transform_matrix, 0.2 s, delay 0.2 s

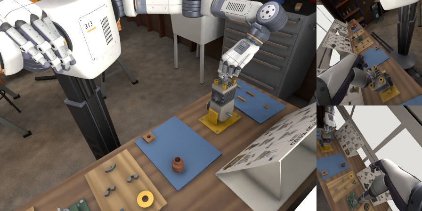R 292 -345 494, 0 0 -100, 100 0 0, 96, tips 15 -12 123, 21 106 124, 4 106 125, -13 107 122, -28 104 102. L 588 72 233, -16 10 -98, 57 82 0, 6, tips 17 -32 124, 16 -60 125, 7 -45 63, -10 -43 56, -22 -41 51. Base. Camera 659 -577 668, -37 65 -67, 91 41 -10
right matrix: 0.001 1.000 0.002 0.292 1.000 -0.001 -0.002 -0.345 -0.002 0.002 -1.000 0.494; gripper: 0.096; thumb: 0.015 -0.012 0.123; index: 0.021 0.106 0.124; middle: 0.004 0.106 0.125; ring: -0.013 0.107 0.122; little: -0.028 0.104 0.102
left matrix: -0.810 0.565 -0.157 0.588 0.556 0.825 0.103 0.072 0.188 -0.003 -0.982 0.233; gripper: 0.006; thumb: 0.017 -0.032 0.124; index: 0.016 -0.060 0.125; middle: 0.007 -0.045 0.063; ring: -0.010 -0.043 0.056; little: -0.022 -0.041 0.051
base: 0.000 0.000 0.000

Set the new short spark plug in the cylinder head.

right matrix: 0.001 1.000 0.002 0.292 1.000 -0.001 -0.001 -0.344 -0.001 0.002 -1.000 0.495
left matrix: -0.785 0.600 -0.155 0.588 0.589 0.800 0.113 0.072 0.192 -0.002 -0.981 0.233; gripper: 0.000; thumb: 0.016 -0.045 0.120; index: 0.018 -0.048 0.121; middle: 0.007 -0.045 0.062; ring: -0.011 -0.042 0.056; little: -0.021 -0.041 0.052
